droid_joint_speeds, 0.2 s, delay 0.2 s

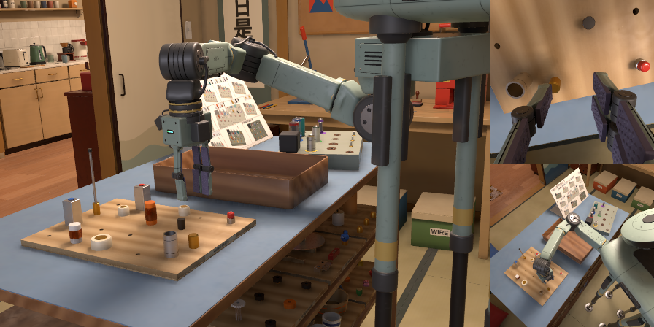R joints -20 109 -82 106 -69 93 119, 336 447 123, 0 -1 -100, 16 -99 1, 42. Torso joints 619. Base. Camera -557 1004 439, 77 -59 -25, -62 -78 -4

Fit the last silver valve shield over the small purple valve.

[-0.40, -0.09, -0.22, -0.39, -0.12, -0.08, -0.02, 0.65, 0.000, 0.000, 0.000, 0.00]
